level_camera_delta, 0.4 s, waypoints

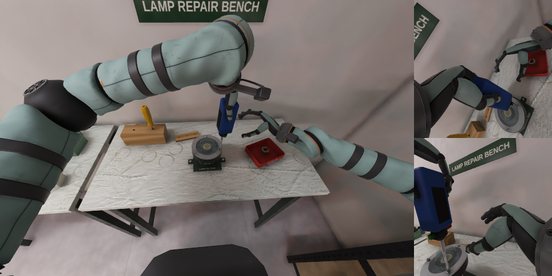R 129 337 366, -89 44 10, -7 -36 93, 63, tips 13 2 105, 18 77 105, 3 77 105. L 59 248 327, -4 100 1, -31 0 -95, 31, tips 28 -15 103, 13 -61 105, 3 -56 104. Base. Head -4 40. Camera 536, 1 74 67, 100 -1 0

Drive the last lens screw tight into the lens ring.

R500501501501499500501t500500500i500501500m500500500 L500498502499502500485t483455478i503534485m502509496 B500501500 E500500
